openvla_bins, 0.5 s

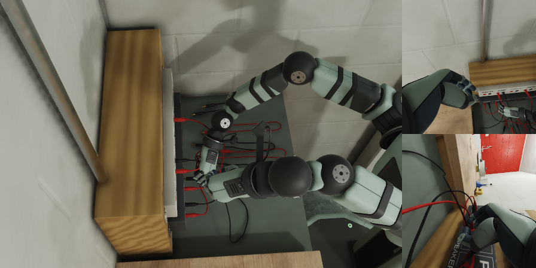R -12 140 1324, -54 58 61, 8 76 -64, 3, tips 15 28 89, 15 51 90, 5 36 62, -8 34 55. L 38 79 850, -7 -13 99, 90 -44 1, 9, tips 13 -29 105, 18 -50 105, 3 -50 105, -10 -51 102. Base. Camera 1363, -1 -50 -87

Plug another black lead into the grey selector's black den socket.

128 130 128 128 128 128 10 128 130 129 128 126 129 128 128 128 128 128 128 128 128 128 128 128 128 28 128 128 128 128 128 128 128 128 128 128 128 128 128 128 128
